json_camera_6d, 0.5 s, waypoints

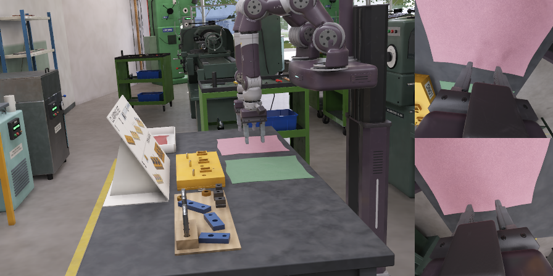R 169 -43 2031, 7 97 24, -100 8 -4, 50. L 183 6 1835, 7 97 24, 100 -9 4, 50. Base. Camera 506, -6 -97 -24
{"right": {"position": [0.169, -0.043, 2.031], "rotation": [0.062, 0.237, -0.969, -0.996, 0.082, -0.043], "gripper": 0.050}, "left": {"position": [0.183, 0.006, 1.835], "rotation": [-0.063, -0.239, 0.969, 0.995, -0.088, 0.043], "gripper": 0.050}, "base": [0.000, 0.000, 0.000]}

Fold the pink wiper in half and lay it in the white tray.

{"right": {"position": [0.171, -0.008, 2.041], "rotation": [0.057, 0.235, -0.970, -0.996, 0.084, -0.039], "gripper": 0.050}, "left": {"position": [0.184, 0.039, 1.845], "rotation": [-0.062, -0.233, 0.971, 0.996, -0.083, 0.044], "gripper": 0.050}, "base": [0.000, 0.000, 0.000]}
